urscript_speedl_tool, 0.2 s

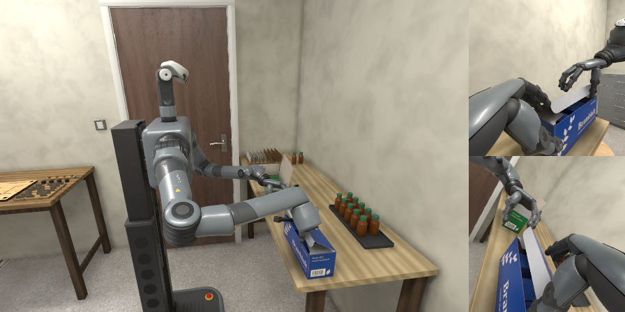R 243 541 763, 13 93 33, 36 -36 86, 96, tips 17 -9 123, 29 103 125, 6 103 125, -18 103 121. L 184 545 943, 8 68 -73, -86 41 29, 56, tips 17 -10 124, 27 -83 125, 6 -83 124, -16 -83 121. Base. Camera 1535, -1 32 95, 100 3 0

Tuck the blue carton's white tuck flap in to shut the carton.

speedl(in_tool([-0.002, 0.000, 0.033, 0.58, 0.00, 0.01]), a=5) # right
rq_move(1) # right
set_thumb([0.000, 0.000, 0.000]) # right
set_index([0.000, 0.000, 0.000]) # right
set_middle([0.000, 0.000, 0.000]) # right
set_ring([0.000, 0.000, 0.000]) # right
speedl(in_tool([0.000, 0.000, 0.000, 0.00, 0.00, 0.00]), a=5) # left
rq_move(105) # left
set_thumb([0.000, 0.000, 0.000]) # left
set_index([0.000, 0.000, 0.000]) # left
set_middle([0.000, 0.000, 0.000]) # left
set_ring([0.000, 0.000, 0.000]) # left
set_base([0.000, 0.000, 0.00])
